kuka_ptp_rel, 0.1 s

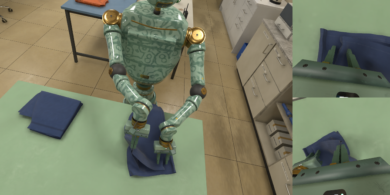R joints 62 -16 -36 47 38 -100 67, 634 22 954, 41 -2 -91, 1 -100 2, 2. L joints 56 19 -63 60 54 -78 73, 625 190 822, 41 9 -91, 17 -98 -2, 36. Torso joints 375. Base. Camera 1045 30 1756, -68 1 -74, -14 98 14

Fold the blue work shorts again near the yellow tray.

R: PTP_REL {A1 0.02, A2 -0.01, A3 0.00, A4 -0.05, A5 0.00, A6 0.03, A7 -0.02}
R: GRIP(0.8)
L: PTP_REL {A1 0.07, A2 -0.17, A3 0.03, A4 -0.27, A5 0.14, A6 0.01, A7 -0.12}
L: GRIP(33.7)
